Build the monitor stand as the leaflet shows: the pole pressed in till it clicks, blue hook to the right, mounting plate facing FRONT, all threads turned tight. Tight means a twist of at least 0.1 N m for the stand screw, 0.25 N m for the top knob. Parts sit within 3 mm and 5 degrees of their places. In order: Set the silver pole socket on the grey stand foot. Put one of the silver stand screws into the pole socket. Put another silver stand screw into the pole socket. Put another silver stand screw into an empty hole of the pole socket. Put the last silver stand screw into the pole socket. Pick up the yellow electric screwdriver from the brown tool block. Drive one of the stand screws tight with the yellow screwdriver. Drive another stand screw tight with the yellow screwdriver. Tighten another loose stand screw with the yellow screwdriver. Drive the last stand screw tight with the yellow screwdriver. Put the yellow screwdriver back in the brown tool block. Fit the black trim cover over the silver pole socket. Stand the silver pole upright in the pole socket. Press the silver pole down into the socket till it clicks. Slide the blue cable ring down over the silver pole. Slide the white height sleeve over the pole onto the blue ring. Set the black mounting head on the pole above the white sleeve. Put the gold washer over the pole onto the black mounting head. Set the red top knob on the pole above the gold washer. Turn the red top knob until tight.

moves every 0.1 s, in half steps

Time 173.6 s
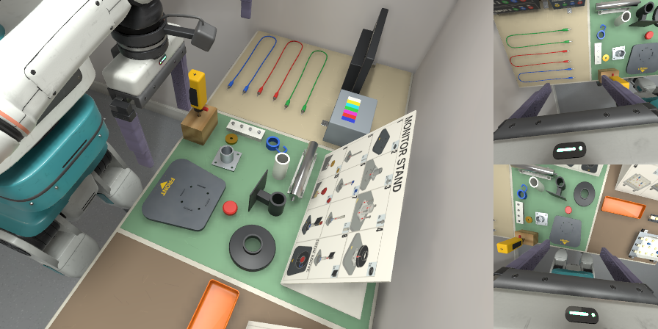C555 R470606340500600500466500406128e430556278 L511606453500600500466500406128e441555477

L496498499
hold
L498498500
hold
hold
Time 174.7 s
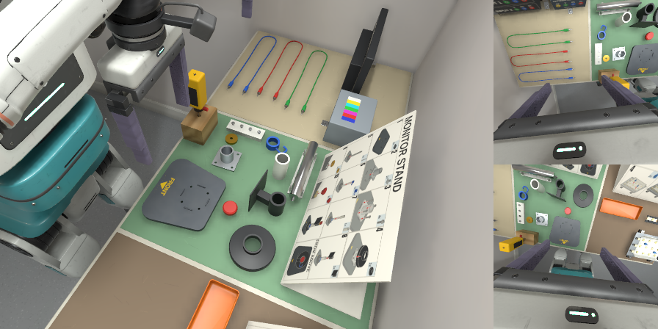C555 R469602339500600500466500406128e429552276 L511605453500600500466500406128e442555477

R474466423e446472445
R470478408e446490433
R470488408e448500433
R473494417e446496445
R474498421e447500449
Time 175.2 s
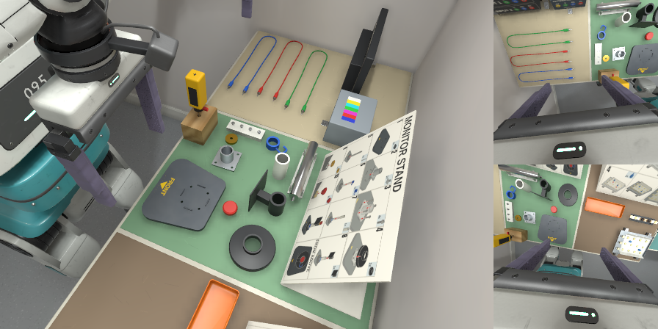C555 R461595315500600501466501406128e414549260 L511605453500600500466500406128e442555477

R473502419e452514448
R472508410e448520445
R470514406e438516447
R473528419e441518454
R478540436
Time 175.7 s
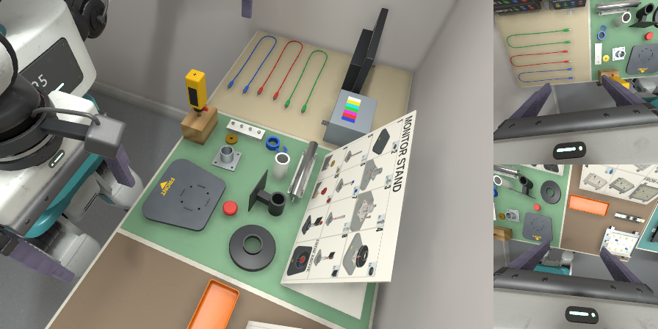C555 R453598291500600501466501406128e398554245 L511605453500600500466500406128e442555477

R488538462
R497530483
R499516496
R500504500
hold
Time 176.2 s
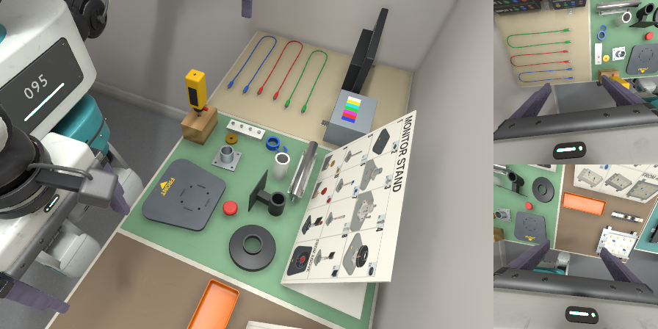C555 R451605286500600500466500406128e395558241 L511605453500600500466500406128e442555477

hold
hold
L498502502
L497502504498498500500
L495506505496496499500
L493508507494496501500
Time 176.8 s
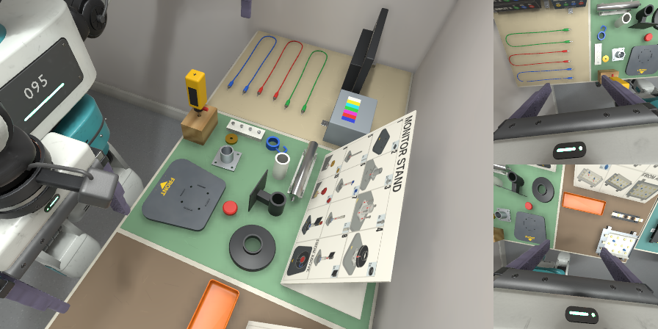C555 R451605286500600500466500406128e395558241 L510606454500600498468498405128e441556478

L489510508494494501500e488510512
L486512510492494501500e484510514
L487516508492494501500e483518518
L485520506489492502500e485526520
L483524503488492502500e485528520
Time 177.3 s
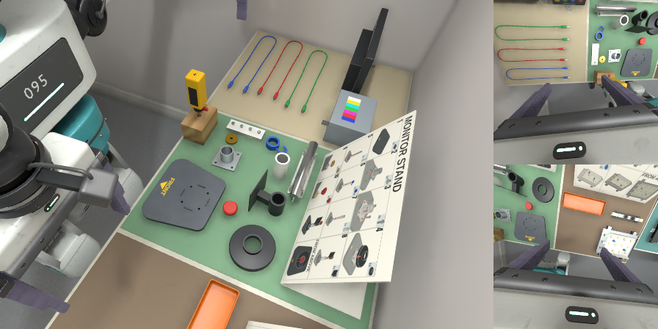C555 R451605286500600500466500406128e395558241 L507610456500600490473491404128e437561483

L484526499485492504500e485532520
L483528493483494503500e489536520
L484530485483496503500
L485532479483496505500
L484534471481498505500e499548516
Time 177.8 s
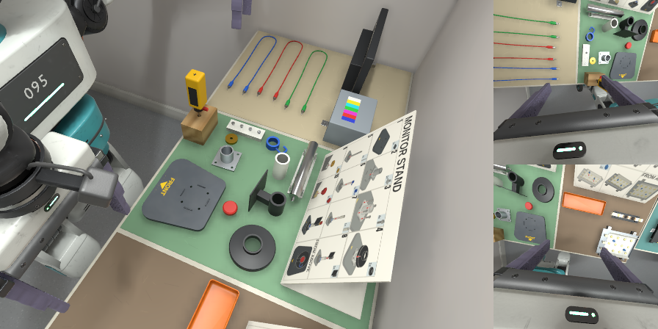C555 R451605286500600500466500406128e395558241 L502619452497596473479473406128e434571488

L486534461481500505500e502552514
L488532451481502505500e511552510
L489528442481506507500e515556506
L488524433481508507500e522552502
L487520427483510505500e527548498
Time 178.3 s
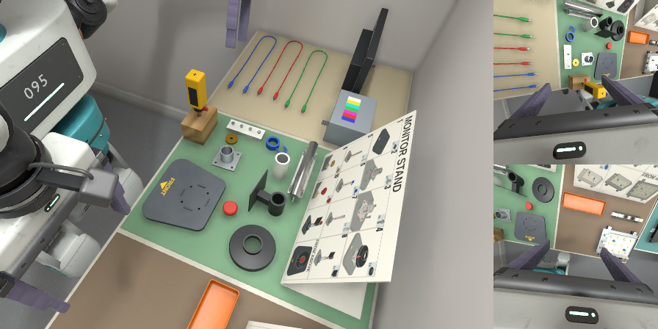C555 R451605286500600500466500406128e395558241 L498627437490589456477455414128e436586491

L489514419485514506500e532544493
L487508415485516504500e539538486
L485504417487516504500e541534484
Re500498502 L486500425493514505500e542524480
L490500436499510504500e544512479
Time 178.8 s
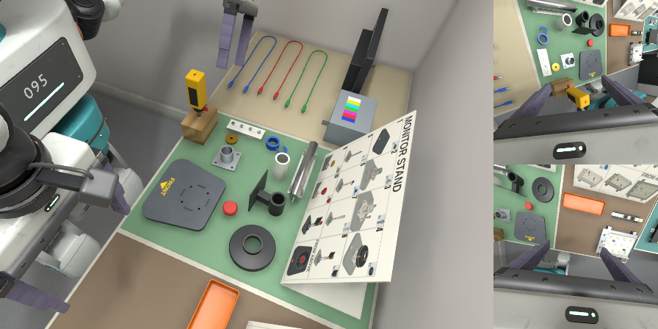C555 R451605286500600500466500406128e395557241 L495629416480584450469446422128e446596487

Re500502500 L494496438504510503500e544502477
L496496449506508501500e542496476
Re498500500 L495494457508506499500e536490477
Re496498499 L494494461511506498500e534482477
L496492463513506496500e532478475
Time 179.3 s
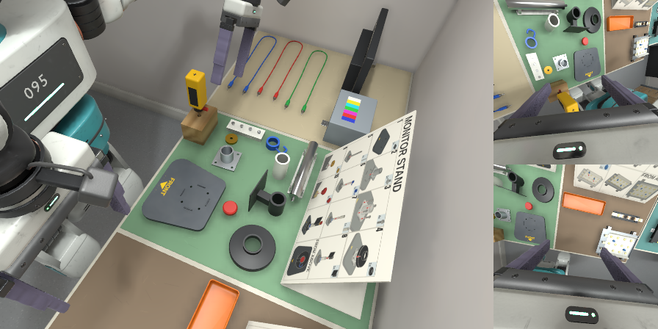C555 R451605286500600500466500406128e394557241 L493627403477588459463453420128e458594481

L497492469515504496500e528470474
L498490475515504496500e526466476
L497488479515502494500e522466477
L498488486517502493500e518462479
L502488490518500491500e513460480
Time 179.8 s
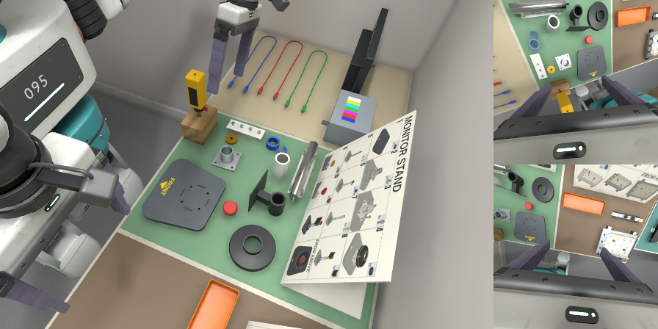C555 R451605286500600500466500406128e394557241 L493624397481595474458468415128e465585474

L503488494516498490500e509458481
L504488499516496490500e505458485
L504488503516496490500e500458486
L503488505516496490500e500464486
L505486507514496490500e498466488
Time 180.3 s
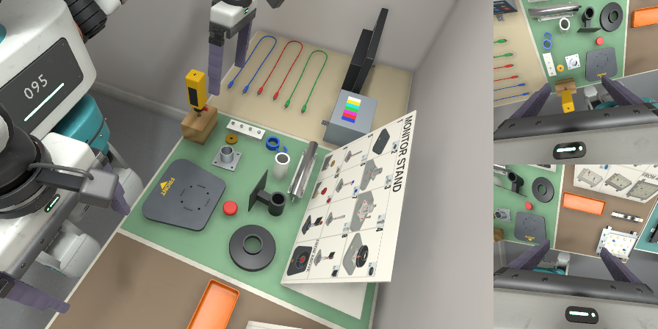C555 R451605286500600500466500406128e394557241 L494621397490599487459484410128e466574469

L507486509513496492500e495468491
L506488511511494492500e493470491
L506490511509494493500e493476495
L506490511507494493500e493478495
L508492511507494495500e494482497
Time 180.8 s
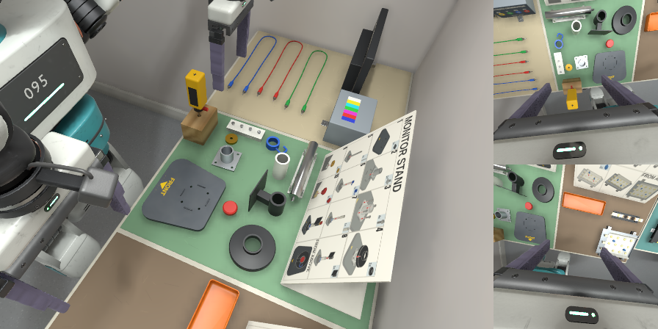C555 R451605286500600500466500406128e394557241 L496618400498600498464497407128e464566468

L507494509505494497500e494486497
L505496507505496497500
hold
hold
L500500500
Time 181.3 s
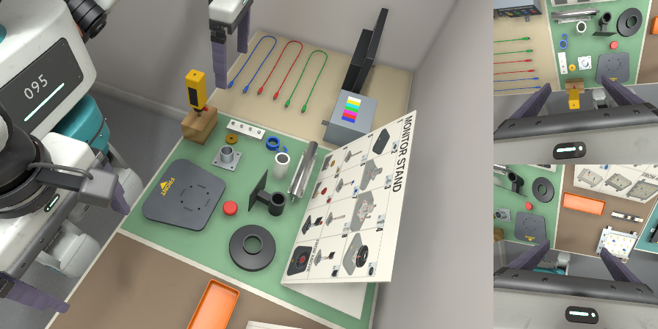C555 R451605286500600500466500406128e394557241 L497617401500600500466500406128e463564467

L500492498
L499486496
L498500489
L496524485500500500460
L495550483500500500460
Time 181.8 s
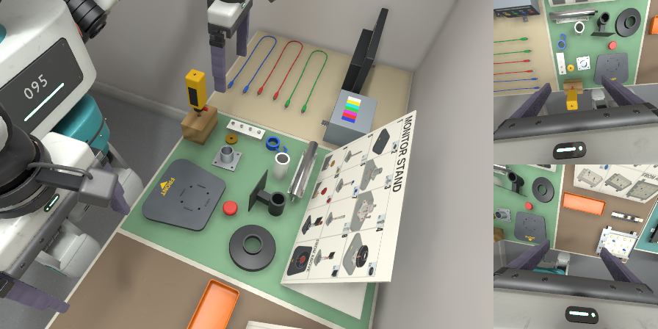C555 R451605286500600500466500406128e394557241 L496619399500600500466500406128e464564466

L495570481500500500460
L493586479e515518494
L494594477498500500460e515518492
L494594477498500500460e518520491
L495590479498500500477
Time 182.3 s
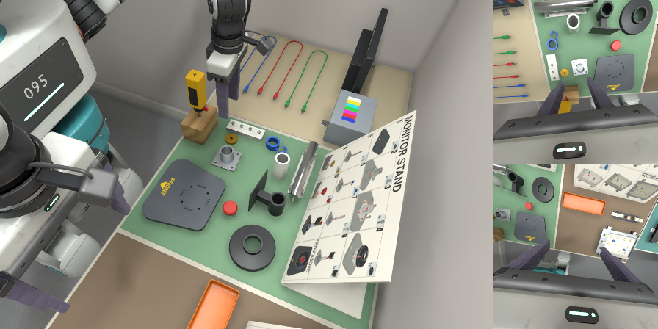C555 R451605286500600500466500406128e394557241 L494641393500600500466500406060e469569464

L495576483
L496564487
L496566487
L496574487e519518481
L498580489e520518479
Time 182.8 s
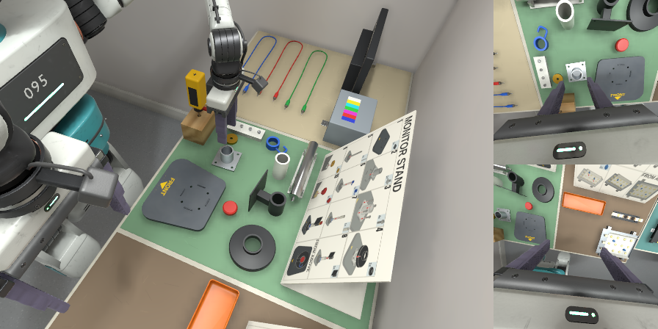C555 R451605286500600500466500406128e394557241 L493662389500600500466500406057e474575459

L499578492e519526481
L499560496e514532490
L500536498e508532499
L502516500e504522501
hold
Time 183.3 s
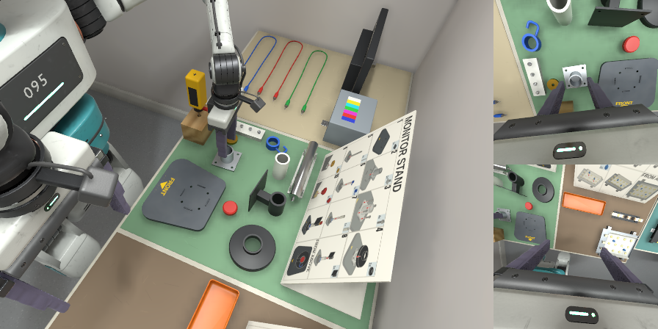C555 R451605286500600500466500406128e394557241 L493675388500600500466500406057e477582457

hold
hold
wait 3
L498512500
L498524502
L498538502
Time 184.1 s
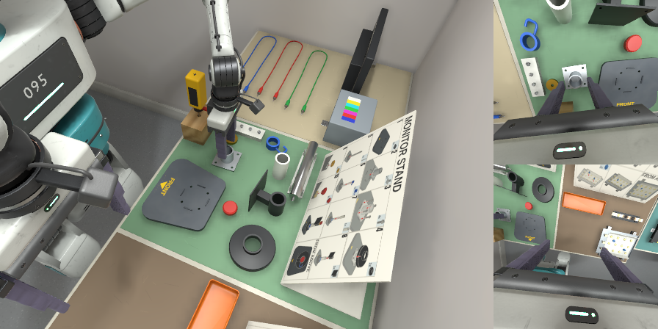C555 R451605286500600500466500406128e394557241 L493677388500600500466500406057e478583457

L500546500
L500540500
L500526500
L500512500
hold
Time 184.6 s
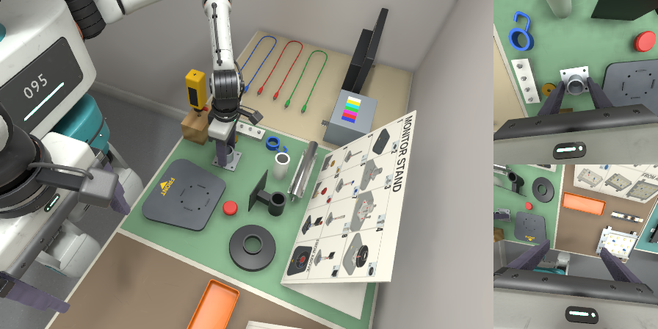C555 R451605286500600500466500406128e394557241 L493687388500600500466500406057e479587455

hold
L500500500502500500460
L500500500502500500460
L500500500500500500460
L500500500498500500460
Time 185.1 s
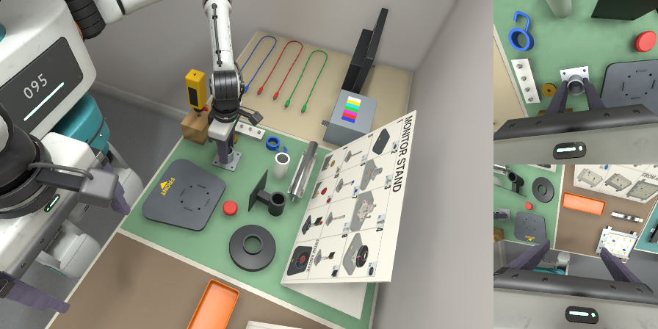C555 R451605286500600500466500406128e394557241 L493687388500600500466500406039e480587455

L500500500500500500490
L500500500500500500490
L500500500500500500490
hold
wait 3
L500488498
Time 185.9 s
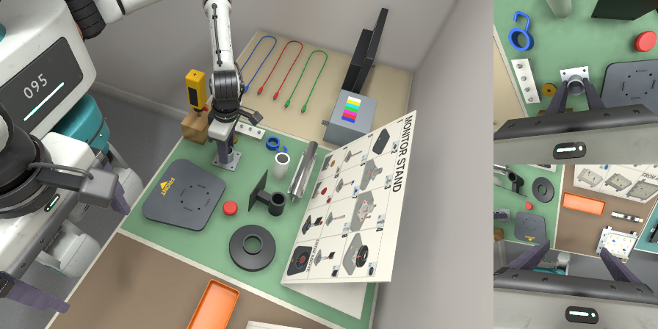C555 R451605286500600500466500406128e394557241 L493687388500600500466500406039e480587455

L499474496
L494454487e496472501
L488438474500502500500
L476438450
L467450430500504500500
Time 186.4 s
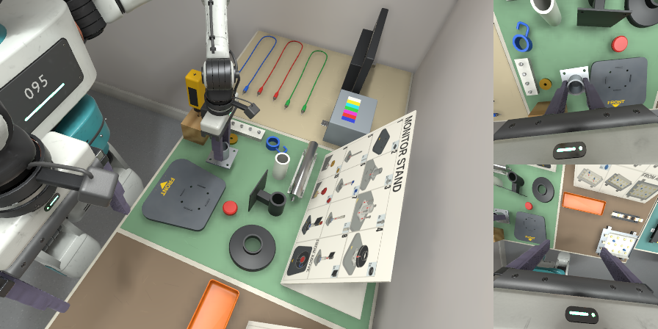C555 R451605286500600500466500406128e394557241 L490674382500600500465500406039e480580452

L460464419
L457474412500504502500e525478417
L457488414e522484412
L460502419498502500500e517496418
L470522436498502500500e513510431
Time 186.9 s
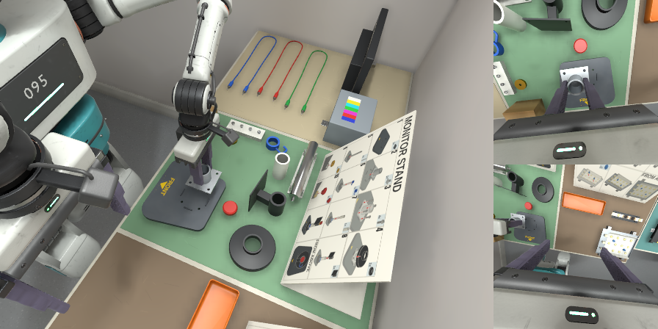C555 R451605286500600500466500406128e394557241 L478669358500600500462500408039e486576430

L480538458e510518449
L489538480498502500500
L497530493498502500500
L500516500
hold
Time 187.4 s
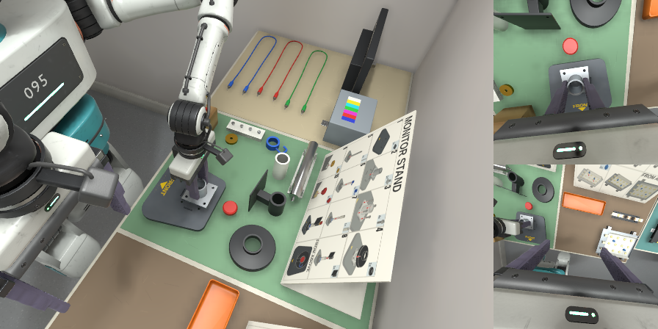C555 R451605286500600500466500406128e394557241 L476677354500600500461500408039e488580422

hold
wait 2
L492500499
L484504499
L480512499500502500500
L482518499
